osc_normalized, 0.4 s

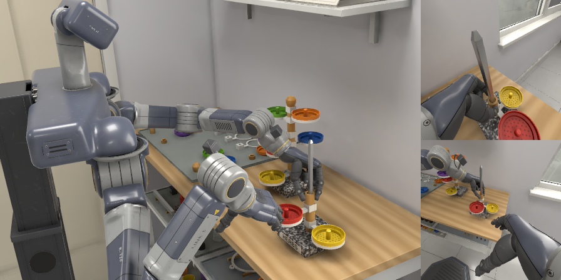R 322 -292 1072, -13 48 -87, 99 12 -9, 96, tips 15 -12 123, 21 106 124, 4 106 125, -13 107 122, -28 104 102. L 570 -123 996, -11 -46 -88, -97 25 0, 10, tips 14 -28 124, 15 -62 126, 6 -45 63, -10 -43 57, -22 -42 51. Base. Camera 8 -1141 1631, 26 89 -37, 95 -31 -7

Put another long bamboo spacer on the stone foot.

[0.000, 0.000, 0.000, 0.000, 0.000, 0.000, -1.00, 0.000, 0.000, 0.000, 0.000, 0.000, 0.000, 0.000, 0.000, 0.000, 0.000, 0.000, 0.000, 0.000, 0.000, 0.000, 0.010, 0.041, 0.043, 0.000, 0.000, 0.000, 0.70, -0.009, 0.098, 0.019, -0.012, -0.100, 0.026, 0.000, 0.000, 0.000, 0.000, 0.000, 0.000, 0.000, 0.000, 0.000, 0.000, 0.000, 0.000]
